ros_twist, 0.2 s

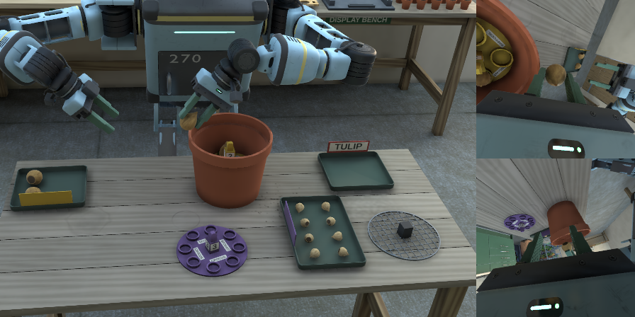R 432 -257 996, 1 69 -73, -98 15 13, 53. L 445 -56 1005, 10 -61 -78, 0 -79 62, 39. Base. Camera 1711 -147 1780, -81 14 -58, 13 99 5

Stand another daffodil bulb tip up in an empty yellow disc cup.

right_twist: {linear: {x: 0.026, y: -0.258, z: -0.089}, angular: {x: -0.90, y: 0.61, z: -0.81}}
right_gripper: {position: 0.053}
left_twist: {linear: {x: 0.062, y: 0.212, z: -0.094}, angular: {x: 1.27, y: 0.03, z: 0.04}}
left_gripper: {position: 0.036}
cmd_vel: {linear: {x: 0.000, y: 0.000}, angular: {z: 0.00}}
